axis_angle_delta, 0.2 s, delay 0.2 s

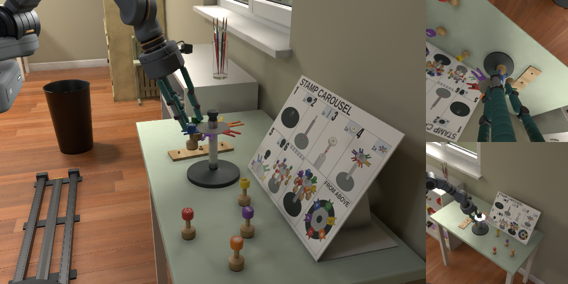R 594 -144 177, 36 -10 -93, -90 23 -37, 40. Camera 406 -1123 570, 23 88 -42, 97 -25 -1

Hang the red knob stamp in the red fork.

position: -1.8 -6.7 0.8; rotation: -0.06 -0.04 -1.00 6.5; gripper: 4.8
